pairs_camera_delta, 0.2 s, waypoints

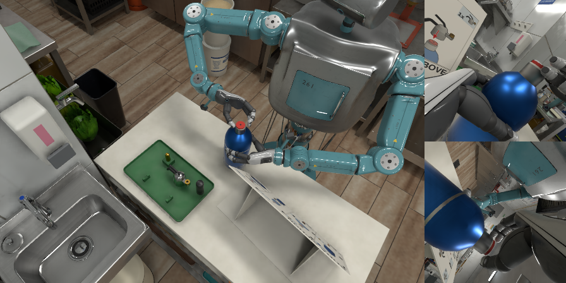R 98 -64 985, 19 84 -52, 98 -17 9, 42, tips 15 19 124, 23 75 126, 7 75 125. L 99 6 1070, -68 -54 49, 73 -57 38, 94, tips 15 9 124, 21 -101 125, 5 -99 126. Camera 1030, 2 -55 -83

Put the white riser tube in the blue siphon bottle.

R: position x=-7 y=-30 z=-11 rotation rx=+0.2 ry=+0.4 rz=+0.1 grip=+7 thumb thumb_x=+0 thumb_y=-3 thumb_z=+0 index index_x=+0 index_y=+3 index_z=+0 middle middle_x=+0 middle_y=+3 middle_z=+0 | L: position x=+0 y=+0 z=+1 rotation rx=-0.2 ry=-0.3 rz=+0.2 grip=-15 thumb thumb_x=-3 thumb_y=-40 thumb_z=+2 index index_x=-1 index_y=+21 index_z=+3 middle middle_x=+1 middle_y=+18 middle_z=+0
